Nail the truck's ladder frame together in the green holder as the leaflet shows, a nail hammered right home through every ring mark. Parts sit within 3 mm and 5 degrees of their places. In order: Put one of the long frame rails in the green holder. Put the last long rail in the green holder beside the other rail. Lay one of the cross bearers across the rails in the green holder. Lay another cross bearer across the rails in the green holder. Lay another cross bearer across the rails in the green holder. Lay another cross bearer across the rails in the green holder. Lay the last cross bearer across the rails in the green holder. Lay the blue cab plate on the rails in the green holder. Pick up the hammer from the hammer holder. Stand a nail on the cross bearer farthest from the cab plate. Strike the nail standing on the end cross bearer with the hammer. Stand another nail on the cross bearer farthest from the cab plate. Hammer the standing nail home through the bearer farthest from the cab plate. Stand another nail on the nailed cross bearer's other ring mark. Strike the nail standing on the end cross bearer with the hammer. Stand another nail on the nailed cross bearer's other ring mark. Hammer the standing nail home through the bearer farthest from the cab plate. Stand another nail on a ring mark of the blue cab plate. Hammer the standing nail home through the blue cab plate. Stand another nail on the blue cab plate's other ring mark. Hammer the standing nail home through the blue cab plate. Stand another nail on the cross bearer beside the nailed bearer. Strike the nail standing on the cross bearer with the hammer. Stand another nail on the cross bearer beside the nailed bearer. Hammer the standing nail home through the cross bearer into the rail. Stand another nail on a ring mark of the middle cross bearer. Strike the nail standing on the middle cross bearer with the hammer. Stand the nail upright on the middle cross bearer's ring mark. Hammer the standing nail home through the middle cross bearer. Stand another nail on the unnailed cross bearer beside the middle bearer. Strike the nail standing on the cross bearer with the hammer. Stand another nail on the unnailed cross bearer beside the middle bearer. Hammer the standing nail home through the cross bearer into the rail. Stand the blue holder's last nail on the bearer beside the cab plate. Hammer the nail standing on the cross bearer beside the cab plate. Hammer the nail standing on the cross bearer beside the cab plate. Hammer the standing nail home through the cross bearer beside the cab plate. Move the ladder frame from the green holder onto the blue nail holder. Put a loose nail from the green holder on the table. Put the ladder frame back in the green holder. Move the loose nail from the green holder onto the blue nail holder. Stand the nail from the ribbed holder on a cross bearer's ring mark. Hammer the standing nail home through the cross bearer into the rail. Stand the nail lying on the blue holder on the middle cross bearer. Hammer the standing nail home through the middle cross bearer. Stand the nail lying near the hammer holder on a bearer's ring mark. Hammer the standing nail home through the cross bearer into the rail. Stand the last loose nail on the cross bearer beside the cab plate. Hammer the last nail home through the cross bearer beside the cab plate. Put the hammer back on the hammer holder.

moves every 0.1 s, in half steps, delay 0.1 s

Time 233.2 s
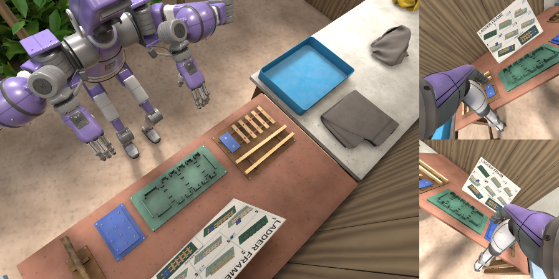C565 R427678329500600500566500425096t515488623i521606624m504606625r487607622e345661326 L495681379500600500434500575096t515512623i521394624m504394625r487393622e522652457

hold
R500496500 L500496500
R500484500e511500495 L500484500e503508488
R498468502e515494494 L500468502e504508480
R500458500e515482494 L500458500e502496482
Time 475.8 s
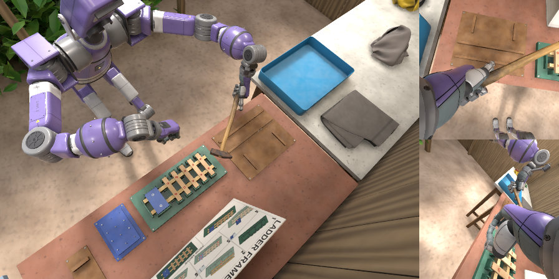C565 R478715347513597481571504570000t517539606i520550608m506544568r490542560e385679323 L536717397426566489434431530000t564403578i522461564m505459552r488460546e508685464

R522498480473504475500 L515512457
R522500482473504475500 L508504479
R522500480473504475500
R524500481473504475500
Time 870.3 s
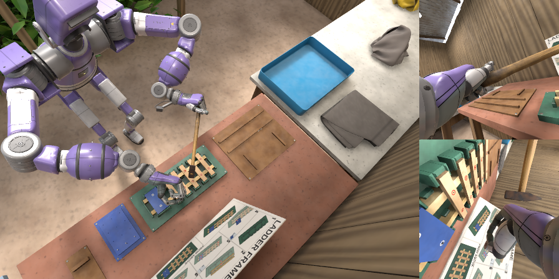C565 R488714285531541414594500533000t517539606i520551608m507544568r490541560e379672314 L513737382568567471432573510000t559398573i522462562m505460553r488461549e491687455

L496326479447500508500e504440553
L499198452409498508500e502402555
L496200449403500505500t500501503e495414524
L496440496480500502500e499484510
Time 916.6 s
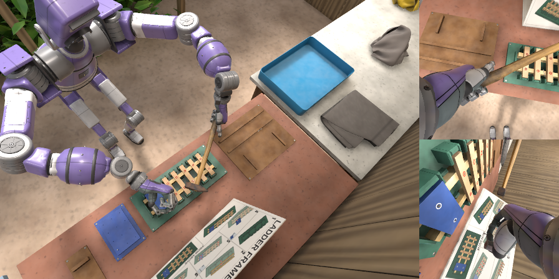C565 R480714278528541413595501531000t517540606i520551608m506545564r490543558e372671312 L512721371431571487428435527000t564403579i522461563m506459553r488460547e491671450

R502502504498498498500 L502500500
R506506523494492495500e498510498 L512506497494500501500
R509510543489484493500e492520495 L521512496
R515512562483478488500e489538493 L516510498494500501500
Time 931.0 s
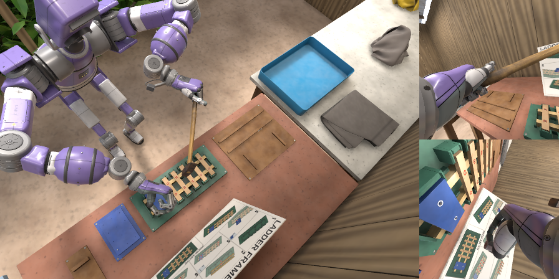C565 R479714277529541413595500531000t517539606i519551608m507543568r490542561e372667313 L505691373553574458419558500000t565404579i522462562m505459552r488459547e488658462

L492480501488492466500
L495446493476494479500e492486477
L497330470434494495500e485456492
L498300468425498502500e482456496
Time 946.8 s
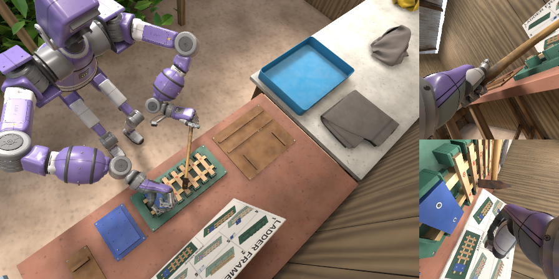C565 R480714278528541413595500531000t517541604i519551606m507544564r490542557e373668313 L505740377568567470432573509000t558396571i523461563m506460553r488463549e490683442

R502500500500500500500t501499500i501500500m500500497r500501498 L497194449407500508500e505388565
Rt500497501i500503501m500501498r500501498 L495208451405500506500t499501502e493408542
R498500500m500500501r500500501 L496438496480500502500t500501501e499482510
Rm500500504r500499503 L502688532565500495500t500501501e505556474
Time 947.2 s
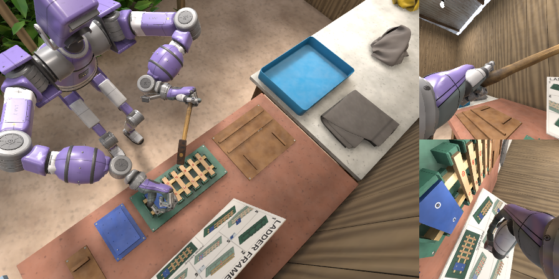C565 R479713278529541413595500531000t517539604i520554607m507545562r490543556e373667313 L504694368566548442429566474000t562401577i522462561m505459552r488459548e490667451

Rt501507497i501493497m500499505r500498504 L506824551614502492500t502503503e499604436
Rt502514492i503486491r500499502 L503784549602502491500e488606426
Rt500498502i499502502m499499509r500498508 L496558516520500498500e498522486
Rt500500502i500502502 L496330479447498508500e508432551
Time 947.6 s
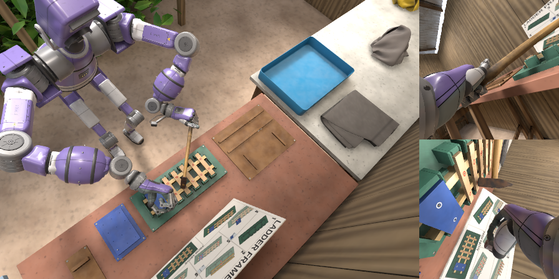C565 R479714278528541413595500531000t517541604i519551606m507543568r490541560e373668313 L504740376568567470432573509000t559396570i523461562m506460554r488463550e490683442

Ri500502502 L501200452409498508500e505390565
L497206453403500505500t499501502e495406546
Rt501503497i501496497m500501500r500500499 L496432496478500502500t500501501e500478514
Rt502510493i502489492m501500497r500500497 L500688532565500495500t501502501e507556477
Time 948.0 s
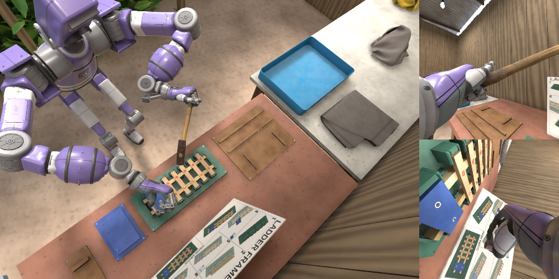C565 R479714278528541413595500531000t518541605i520553608m506543574r490540566e373668313 L504694368566548442429566474000t562401576i522462561m505459552r488459548e490667451

Rt503517488i504484487 L506828551615500493500e499604434
Rt502512492i502489492m500500497r500500497 L503792549604502491500e488606424
Rt502507495i502493495m500500497r500500497 L496550514518502498500e497518488
Rt501502498i501497498m500500497 L494328479447500508500e508428551
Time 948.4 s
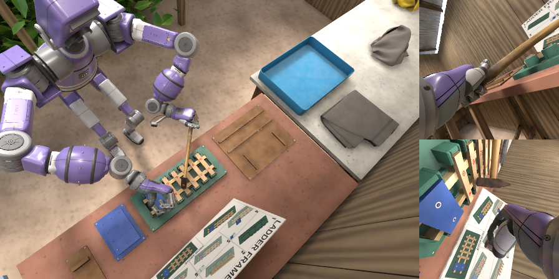C565 R480714278528541413595500531000t517542604i519552606m506544570r490540562e373668313 L505740376568567470432573509000t557396570i523461562m506460554r488463549e490683443

Rt500497501i500502501m500500497r500500497 L499202450408498510500e505388563
Rm500500497r500501497 L495208451405500506500t500501502e493410542
Rm500500497 L496432496478500500500t500500501e500480514
Rt501503498i501497498m500500499r500501500 L502688532565500495500t501501502e505558474
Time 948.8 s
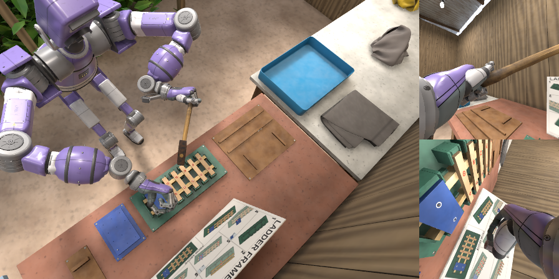C565 R479714278529541413595500531000t517539605i519554607m507544566r490541558e373668313 L504695368566548442430566475000t563402576i522462561m505459552r488459548e490667451

Rt502511494i502490493 L506820551612500492500e501602438
Rt503517489i504484488m500501500r500501500 L503794551606502491500e488606424
Rt502514491i503487491m500501498r500501498 L497552512518500500500e498516486
Rt501509495i502491495m500500497 L494352483455500507500e509438547
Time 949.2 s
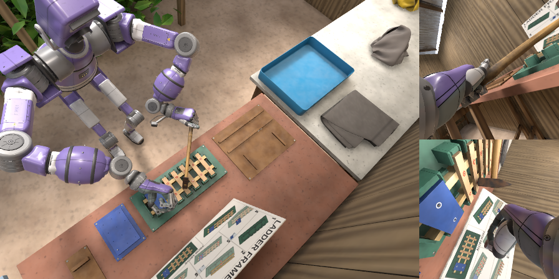C565 R480714278528541413595500531000t518542604i519552606m507544565r490542558e373668313 L505740376568567470432573508000t559396571i523461563m506460553r488463549e490683442

Rt501504497i502495497m500500497r500501498 L499336476457500503500e507430545
Rt500499500i501500500m500500497r500501498 L497424490482500500500t499501502e500470516
Rt500497501i500502501m500501498r500501498 Lt501502502e500494502
Rm500500501r500500501
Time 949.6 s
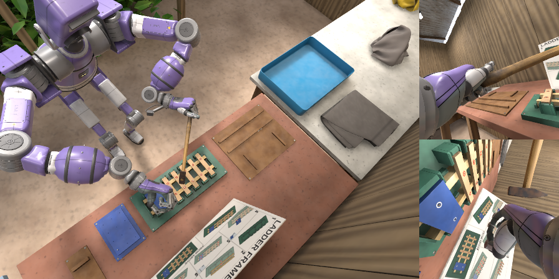C565 R480714278528541413595500531000t518540604i521552607m507545562r490543556e373668313 L504719373567562458431572495000t563403579i522463562m505459552r488459547e491674447

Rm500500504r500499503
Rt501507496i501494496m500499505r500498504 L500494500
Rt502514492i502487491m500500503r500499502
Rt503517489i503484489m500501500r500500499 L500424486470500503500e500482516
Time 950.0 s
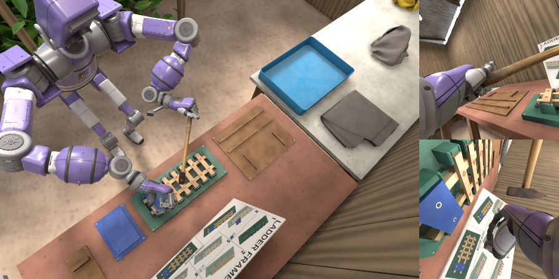C565 R480714278528541413595500531000t518541604i521551606m507544566r490542559e373668313 L504719373567562459431572496000t563403579i522463562m505459552r488459547e491674447

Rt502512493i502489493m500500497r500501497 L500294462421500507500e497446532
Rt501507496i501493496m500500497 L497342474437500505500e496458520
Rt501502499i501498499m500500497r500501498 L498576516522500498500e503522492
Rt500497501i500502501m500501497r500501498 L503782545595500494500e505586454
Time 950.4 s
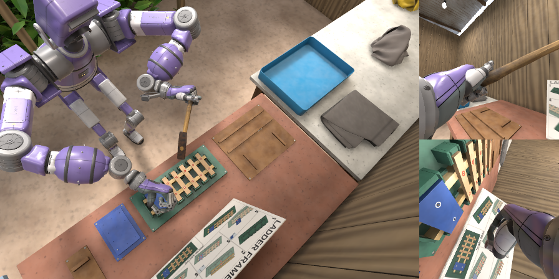C565 R479714278529541413595500531000t517541604i520551606m507544563r490543556e373668313 L504701369566552446430568480000t564403577i522462561m505459552r488459547e490669450

Rm500501500r500500499 L506842555619502493500e492620423
Rt500498501m500500503r500499502 L499678532563502497500
Rt501503499i501497499m500499505r500498504 L494430497477500506500e505468527
Rt502511494i502490494 L500252466423496508500e508400559
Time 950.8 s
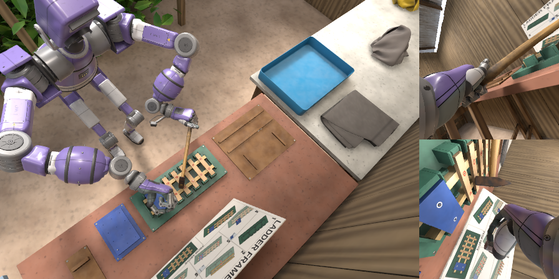C565 R480714278528541413595500531000t517539605i520553607m507545565r490542557e373668313 L504734375567566465431572504000t562400575i522462561m505459552r488460548e490680444

Rt503517489i503485489m500500501r500500501 L500176448397498507500e496390554
Rt503514491i503488491m500500497r500501498 L495302469t498500501e498442534
Rt502509494i503492494 L498582518528500499500t501501501e503526492
Rt501505497i501496497m500500497r500501498 L505776543597500493500e503586452
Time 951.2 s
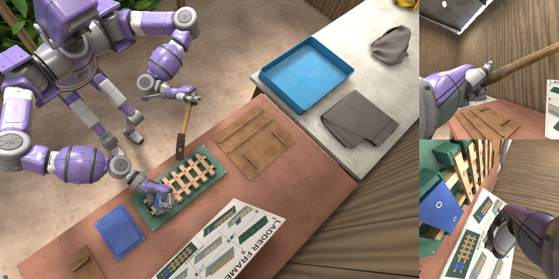C565 R479713278529541413595500531000t517541604i519551606m507544564r490542557e373667313 L504703369566553446429568480000t562402578i522463561m505459552r488459548e490669450

Rt501500500i501500500m500501497r500501498 L504834553620502491500e489618416
Rt500497501i500503501m500501498 L498686534567502495500
Rm500500502r500500501 L494432497479500504500e504472523
Rm500499504r500499503 L498250462422500510500e507402563
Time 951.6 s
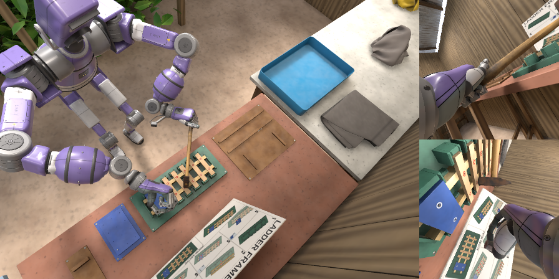C565 R480714278528541413595500531000t517539605i520554607m507545562r490543555e373668313 L505735375567566466431572504000t561399574i522462562m505459552r488460547e490681444

Rt501507496i501493496m500499505r500498504 L498172443395500507500e499390560
Rt502515492i503486491r500499502 L495304471435500503500t498500501e495440528
Rt503517489i504484489m499500500r500500499e500502498 L498580518528500499500t501501501e503522492
Rt502512493i502489493m500500497r500501497 L505774543595502492500e503582454
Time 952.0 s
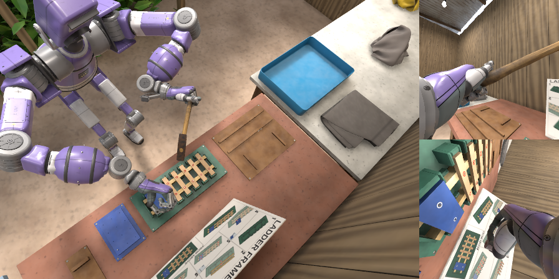C565 R479714278529541413595500531000t517541604i519551606m507544566r490542558e373668313 L504703369566553446429568480000t562402578i522462561m505459552r488459548e490669450

Rt502507496i502493496 L506838555620502491500e491618421
Rt501502499i501498499m500500497r500501498 L498680534565500495500
Rt500497501i500502501m500501497r500501498 L494424495477500506500e503468525
Ri500503501m500501500r500501500 L498250464422500510500t508510511e509400565
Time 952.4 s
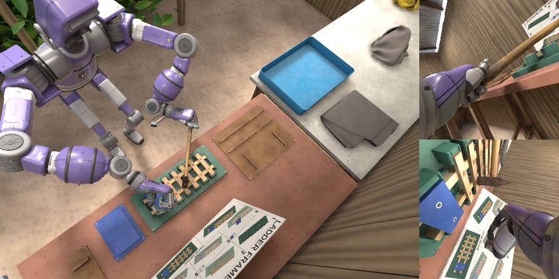C565 R480714278528541413595500531000t517541604i520552607m506544562r490543555e373668313 L504735375567566466431572504000t562399574i522462562m505459552r488460548e490681444

Rm500500503r500499502 L498174445395500507500e498390556
Rt501503498i501497498m500499505r500498504 L495296469433500503500t499501501e497442532
Rt502511494i502489493 L500578516528500497500t501501501e503520492
Rt503517489i503484488m500500501r500500501 L507776543597500493500e503580452
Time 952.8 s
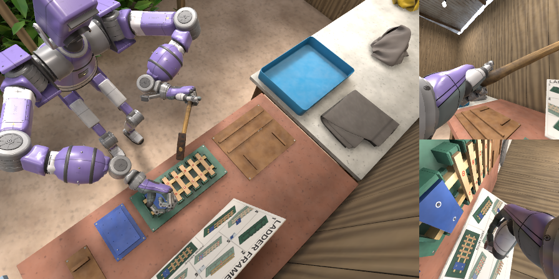C565 R479714278529541413595500531000t518541604i520551606m507544566r490542558e373668313 L504704369566553447429568481000t562402578i522462561m505459552r488459547e490670450

Rt503514491i503487491m500500497r500501498 L506830553617500493500e491616421
Rt502509495i502491495 L496684534565500495500t500501501
Rt501504498i501496498m500500497r500501498 L492424495475500503500e507468529
Rt501500500i501500500m500501497r500501498 L500252466422500510500e507400563
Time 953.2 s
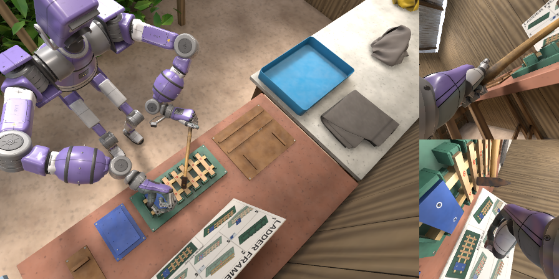C565 R480714278528541413595500531000t517541604i519551606m507544563r490543556e373668313 L504736375567566466431572504000t561399574i522462562m505459552r488460548e490681443

Rt500497501i500502501m500501498 L500170446394500509500e498386558
Ri500502501m500500501r500499501 L495298469433500503500t498500501e497438532
Rm500499504r500499503 L498576516528500497500t501501501e503522492
Rt501507496i501494496m500499505r500498504 L505776543597500495500e503584452
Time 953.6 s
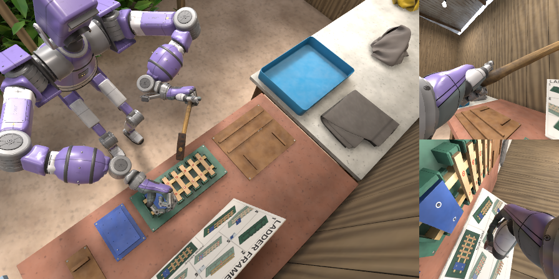C565 R479714278529541413595500531000t517538605i520553607m507544563r490542557e373668313 L504704369566553447430568481000t562402578i522462561m505459552r488459548e490670449

Rt502515492i502487491m500500503r500499502 L506830553615500493500e491616421
Rt503517489i503485489m500501500r500500499 L498680534563502495500
Rt502512493i502489493m500500497r500501497 L492426495477502504500e505468527
Rt501507496i501493496m500500497 L498250466424498510500e509402565
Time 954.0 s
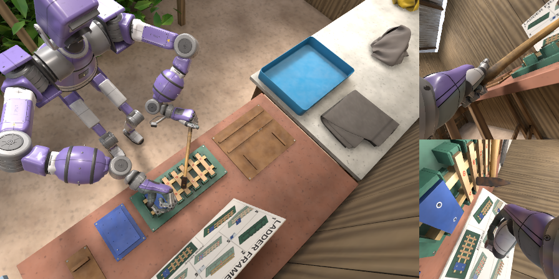C565 R480714278528541413595500531000t517541604i519551606m507545565r490542557e373668313 L504735375567566466431572504000t562399574i522462562m505459552r488460548e490681443

Rt501502499i501498499m500500497r500501498 L498172445394498509500e499388560
Rt500497501i500502501m500501497r500501498 L495308471435500503500t499501501
Rt500497501m500501500r500501500 L498576516526502497500t501501501e501520492
Rm500500503r500499502 L507776545597500493500t502503503e505584456
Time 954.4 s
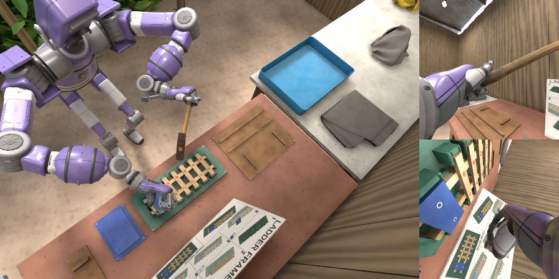C565 R479714278529541413595500531000t517539605i520553607m507545562r490543555e373668313 L504703369566553446429568480000t562402578i522462561m505459552r488459548e490669450

Rt501503499i501497499m500499505r500498504 L506836555618500491500e491618419
Rt502511494i502490494 L499680532e491570451
Rt503518489i503484489m500500501r500500501 L494424495477500506500e507466531
Rt502514491i503487491m500500497r500501498 L498326482451500509500e510424555
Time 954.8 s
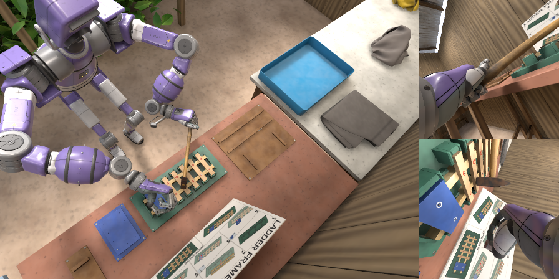C565 R479714278528541413595500531000t517541604i519551606m507544566r490542558e373668313 L504736375567566466431572504000t562399574i522462562m505459553r488460548e490681443

Rt502509494i503491494 L500376484470500503500e501444526
Rt501505497i502496497m500500497r500501498 L499462494492500499500t499501501e499484506
Rt501500500i501500500m500501497r500501498 Lt501502501
Rt500497501i500502501m500501498
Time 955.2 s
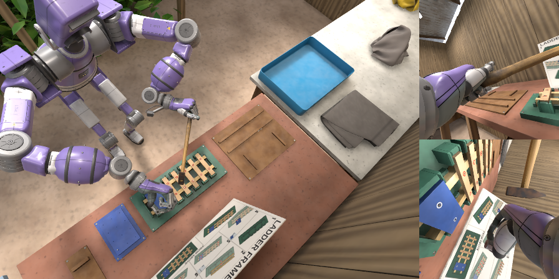C565 R480714278528541413595500531000t518541604i521552606m507545562r490543556e373668313 L504720372567562458431572495000t562403579i522463562m505459552r488459548e491674447

R500500502i499502501m500500502r500500501
Rm500499504r500499503 Lt502501501
Rt501507496i501494496m500499505r500498504
Rt502515491i502487491r500499502 L498496502
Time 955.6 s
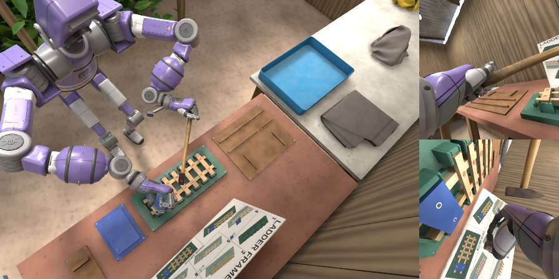C565 R480714278528541413595500531000t518540604i520552607m507544565r490542558e373668313 L504720372567562459431572496000t564404579i522463562m505459552r488459548e491674447

Rt503517489i503485489m500501500r500500499 L498496502494500501500
Rt502512493i502489493m500500497r500501497
Rt501507496i501493496m500500497
Rt501502499i501498499m500500497r500501498
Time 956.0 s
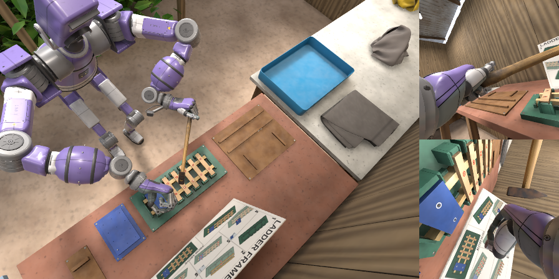C565 R480714278528541413595500531000t517541604i520551606m507544564r490543556e373668313 L504720373567562458431572495000t565404579i522463562m505459552r488459548e491674447

Rt500497501i500502501m500501497r500501498 L500476496488500503500
Ri499503501m500501500r500501500 L499362474445500506500e500458522
Rm500500503r500499503 L498280462417498507500e493438523
Rt501503499i501497499m500499505r500498504 L495440491476500501500e501484508
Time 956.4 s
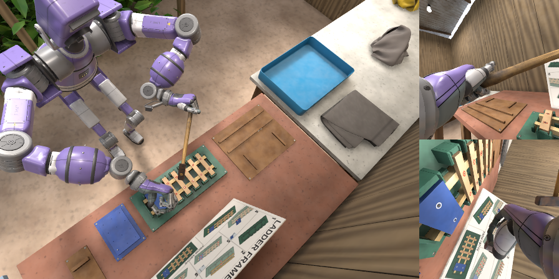C565 R480714278528541413595500531000t517539605i520554607m507545563r490543556e373668313 L504693367566547441429565473000t564403578i522463561m505459552r488459548e490666450

Rt502511494i502490494 L500698534567500497500e505562472
Rt503517489i503484488m500500501r500500501 L506830551614502492500e497608431
Rt502514491i503487491m500500497r500501498 L503790549602502491500e486608422
Rt502509494i503491494 L497550512516500500500e497520488
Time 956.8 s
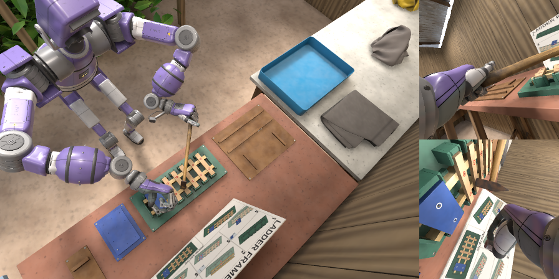C565 R480714278528541413595500531000t517541604i519551606m507544565r490542558e373668313 L505743375569568473433573512000t558395570i523461562m506460554r488463552e489683439

Rt501504497i502496497m500500497r500501498 L496326479445498508500e510428553
Rt501500500i501500500m500500497r500501498 L501204454407500508500e507388567
Rt500497501i500502501m500501498 L495206451403500505500t498501502e495410544
Ri499502501m500500502r500500501 L494444495482500502500t499500501e499482510
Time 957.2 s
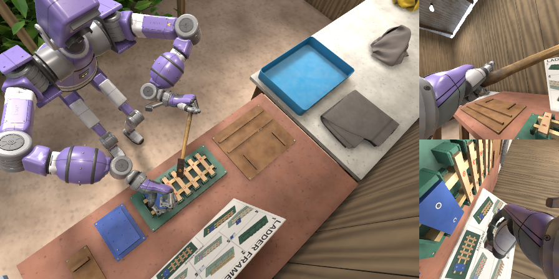C565 R480714278529541413595500531000t518540604i520552607m507545561r490543555e373668313 L504694367565546440429565472000t563403578i522463561m505459552r488459548e490667450

Rm500500504r500499503 L502692532567500495500t501502501e503554470
Rt501507496i501494496m500499505r500498504 L508826551614500492500e499608436
Rt502515491i502487491r500499502 L503788549604502491500e486610424
Rt503517489i503485489m500500499r500500499 L494552513520502500500e496520485
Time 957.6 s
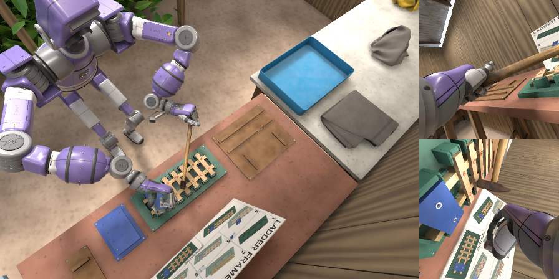C565 R480714278528541413595500531000t518541604i520551606m507544566r490542559e373668313 L505743375569567473433573512000t555395569i523461562m506460555r488463552e489683439

Rt502512493i502489493m500500497r500501497 L494326479447500508500e510426553
Rt501507496i501493496 L501202454407498508500e507390567
Rt501502499i501498499m500500497r500501498 L497200451401498507500t500501502e495408546
Rt500497501i500502501m500501497r500501498 L496436496480500502500t500500501e500480514
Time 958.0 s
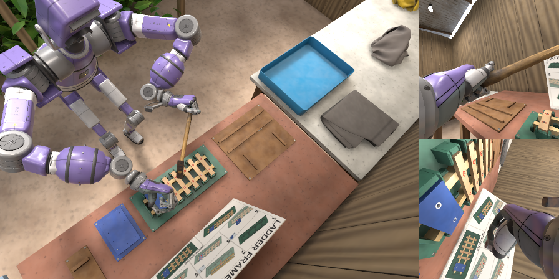C565 R480714278529541413595500531000t517541604i521551606m507544563r490543556e373668313 L504694367565547441429564472000t563403578i522463561m505459552r488459548e490667450

Rm500501500r500501500 L502694532567502495500t502501502e503558472
Rm500500503r500499502 L506822551612502492500e497606433
Rt501503499i501497499m500499505r500498504 L501784548602502491500e486608424
Rt502511494i502490494 L495548511518500500500e497520488
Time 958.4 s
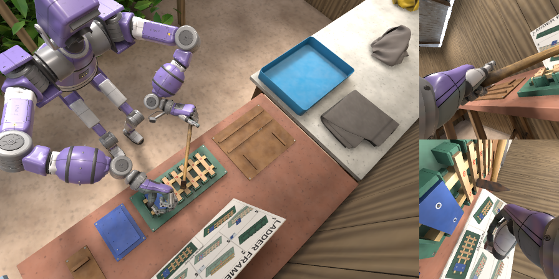C565 R480714278528541413595500531000t517539605i520553607m507544565r490542557e373668313 L505743375568568473433573512000t560396570i523461562m506460554r488463552e489684439

Rt503518489i503485489m500500501r500500501 L496324479445498508500e510428553
Rt503514491i503487491m500501498r500501498 L501198454405498508500e507386567
Rt502510494i503492494m500500497 L497208451403500505500t500502502e495408544
Rt501505497i501496497m500500497r500501498 L497438494480500502500e501478512
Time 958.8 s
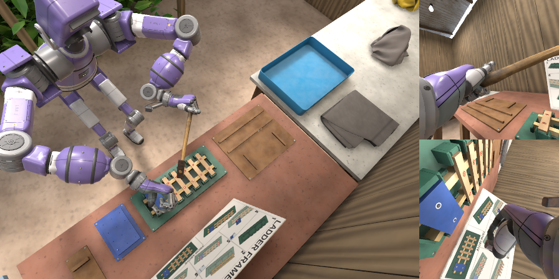C565 R480713278529541413595500531000t517541604i519551606m507544564r490543557e373667313 L504695367566547441429565472000t563403579i522463561m505459552r488459548e490667450

Rt501500500i501500500m500500497r500501498 L502690532567500495500e505556474
Rt500497501i500502501m500501498 L506824553614502492500e499606437
Ri500502501m500500501r500499501 L503784549601502493500e486608426
Rm500500504r500499503 L497548512516500500500e497518488
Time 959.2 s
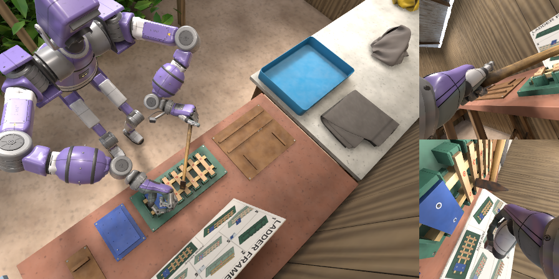C565 R480714278528541413595500531000t517539605i520553607m507545562r490543555e373668313 L505743375568568473432573512000t556395570i523461562m506460554r488463552e489683440

Rt501507496i501494496m500499505r500498504 L494328479447498508500e509430549
Rt503515492i503487491r500499502 L499202454407498508500e507386565
Rt503517489i503485489m499500500r500500499 L497198451401500505500t500502502e495406546
Rt502512493i503489493m500500497r500501497 L496442496482500502500t499500501e500480514
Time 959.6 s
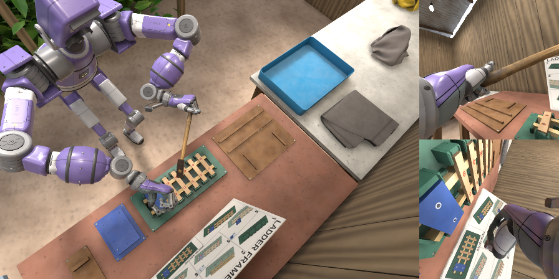C565 R480714278528541413595500531000t517541604i519551606m507544566r490542558e373668313 L504694367565547441429565473000t563403578i522463561m505459552r488459548e490667450

Rt501507496i501493496 L502692532567500495500t501502501e503556470
Rt501502499i501498499m500500497r500501498 L506824551614502492500e497606433
Rt500497501i500502501m500500497r500501498 L503792551604502491500e486610424
Ri498503501m500501499r500501500 L496556516520500498500e498520486
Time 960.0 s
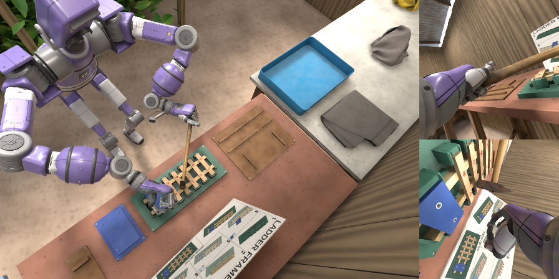C565 R480714278528541413595500531000t517541604i521552607m507544562r490543555e373668313 L505743375568568473433573512000t555395569i523461562m506460555r488463552e489684439

Rm500500502r500499502 L496326481447498508500e510428553
Rt500503499i500497499m500500505r500498504 L501200454409500508500e507388569
Rt502511494i502490494 L497200451401500505500t500501503e497406550
Rt503517489i503484489m500500501r500500501 L497434494478500502500t500500501e499480510
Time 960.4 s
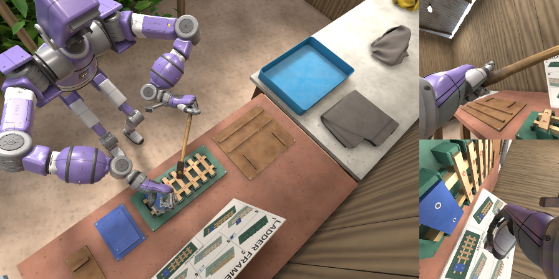C565 R480714278529541413595500531000t517540604i519552607m507544566r490541558e373668313 L504695367565547441429565473000t563403578i522463561m505459552r488459548e490667450

Rt503515490i504486490m500501497r500501498 L502690532567500495500t501501502e503554470
Rt502509494i503491494m500500497 L506824551614500492500e497606431
Rt501505497i501496497m500500497r500501498 L501792550604502491500e486614424
Rt501500500i501500500m500501497r500501498 L494552513520502498500t500501501e497520488
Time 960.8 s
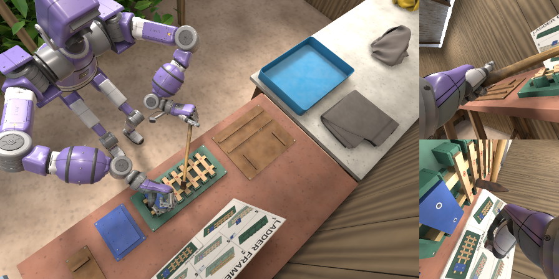C565 R480714278528541413595500531000t517541604i519551606m507544563r490543556e373668313 L505743375569567473433573512000t558395570i523461562m506460554r488463552e489684439

Rt500497501i500502501m500501498 L496350485455500507500e509434547
Ri500502501m500500502r500500501 L500336480455498505500
Rm500499504r500499503 L499422488t499501502
Rt501507496i501494496m500499505r500498504 Lt500502502
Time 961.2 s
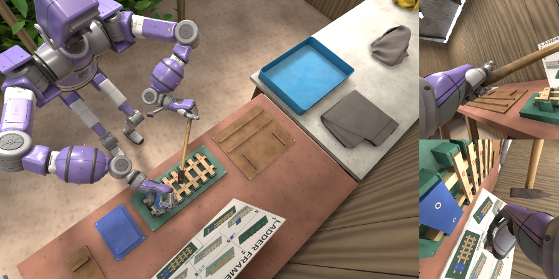C565 R480714278529541413595500531000t517539605i520553607m507545564r490543557e373668313 L504721373567562458430571494000t563403579i522463562m505459552r488459547e491675446

Rt502515491i503487491 Lt501501501
R496500498t503517489i503485489m500500501r500500501
R475504489500504500500t502509494i502492494m500500501r500500501
R450508478500508500500t501498500i500503500m500500502r500499504
